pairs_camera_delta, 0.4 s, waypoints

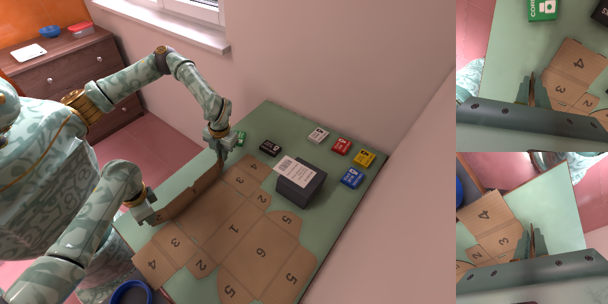R -232 194 687, 5 66 75, -57 -60 56, 12. L -21 15 827, 5 65 76, 86 36 -37, 12. Base. Camera 686, -6 -66 -75

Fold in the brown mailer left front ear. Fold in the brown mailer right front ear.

R: position x=+0 y=+0 z=-1 grip=-12 | L: position x=+0 y=-1 z=-1 rotation rx=-0.1 ry=+0.5 rz=-0.4 grip=-12
